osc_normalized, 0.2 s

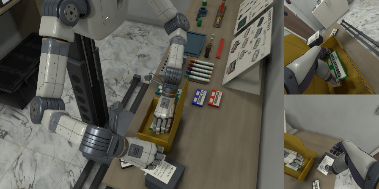R 519 -398 259, -9 52 -85, 98 17 0, 50, tips 15 15 124, 21 79 125, 4 79 125, -12 80 122, -27 82 109. L 438 -148 49, 0 0 -100, -18 98 0, 96, tips 15 16 121, 21 -98 125, 4 -99 125, -13 -92 121, -28 -94 107. Base. Camera 720 -780 986, -34 58 -74, 86 51 0

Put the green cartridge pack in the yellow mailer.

[0.000, 0.000, 0.000, 0.000, 0.000, 0.000, -0.04, 0.000, 0.000, 0.000, 0.000, 0.000, 0.000, 0.000, 0.000, 0.000, 0.000, 0.000, 0.000, 0.000, 0.000, 0.000, -0.005, -0.001, -0.116, 0.000, 0.000, 0.000, -0.76, 0.000, 0.000, 0.000, 0.000, 0.000, 0.000, 0.000, 0.000, 0.000, 0.000, 0.000, 0.000, 0.000, 0.000, 0.000, 0.000, 0.000, 0.000]
